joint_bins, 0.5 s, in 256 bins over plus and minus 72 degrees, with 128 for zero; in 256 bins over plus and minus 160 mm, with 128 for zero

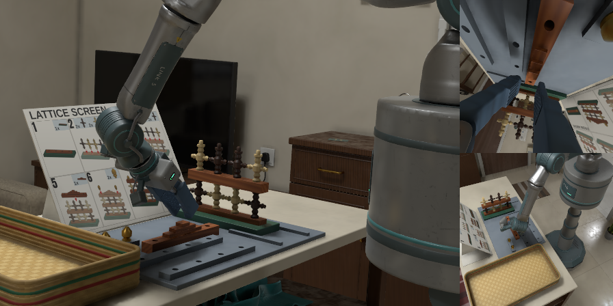R joints -12 79 73 128 -59 -31, 618 -43 946, -8 -71 -70, 99 -11 1, 29. Torso joints 471. Base. Camera -258 1245 1329, 50 -85 -17, -86 -51 5

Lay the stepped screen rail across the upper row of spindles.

129 134 124 126 131 130 82 128 128 128 128
